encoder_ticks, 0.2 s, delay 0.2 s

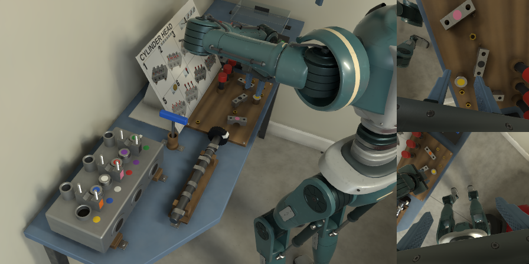R joints 120 32 -87 112 -59 97 -97, 342 -86 416, 0 0 -100, 0 -100 0, 110. L joints 83 31 -109 106 77 -70 1, 396 101 85, 0 1 -100, 98 21 0, 41. Torso joints 477. Base. Camera -415 815 942, 59 -37 -72, -47 -88 7
3413,2415,1054,3325,1373,3151,939,110,2994,2398,803,3258,2929,1248,2055,41,477,0,0,2048

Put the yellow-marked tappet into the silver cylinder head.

3412,2416,1054,3326,1373,3151,939,110,2955,2318,810,3172,2919,1262,2038,41,477,0,0,2048
